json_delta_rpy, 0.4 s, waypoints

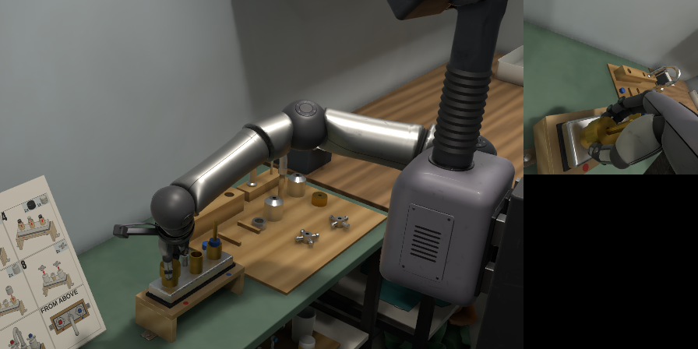R 483 117 123, 0 0 -100, 46 -89 0, 31, tips 12 17 104, 20 60 105, 6 61 105, -8 34 48. Base. Camera -210 1127 928, 41 -79 -45, -87 -49 7

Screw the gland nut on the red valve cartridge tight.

{"arm": {"position": {"x": -0.9, "y": 0.9, "z": 0.3}, "rotation": {"roll": 0.0, "pitch": 0.1, "yaw": -9.9}, "grip": 0.49, "thumb": {"thumb_x": 0.7, "thumb_y": -4.9, "thumb_z": 0.0}, "index": {"index_x": 0.4, "index_y": 5.1, "index_z": -0.1}, "middle": {"middle_x": 0.1, "middle_y": 4.6, "middle_z": 0.1}, "ring": {"ring_x": 0.0, "ring_y": -0.6, "ring_z": 1.6}}, "base": {"forward": -0.2, "left": 0.1, "turn_left": 0.0}}
